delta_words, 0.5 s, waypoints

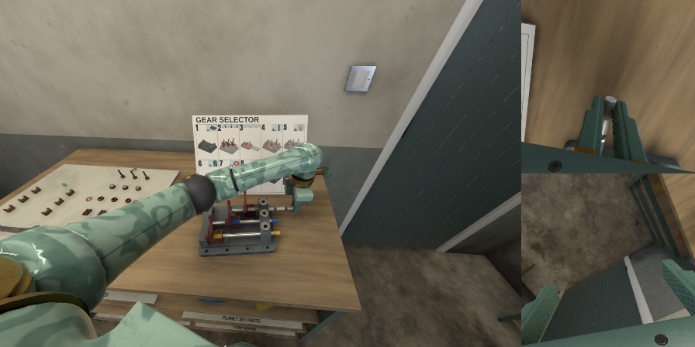R 509 43 210, 0 100 0, -93 0 36, 110. L 119 478 370, 0 100 0, 6 0 -100, 12. Base. Camera 524, 0 66 75, 100 0 0

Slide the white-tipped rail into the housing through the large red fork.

L left 19 down 1 near 1 close 11 B500500500
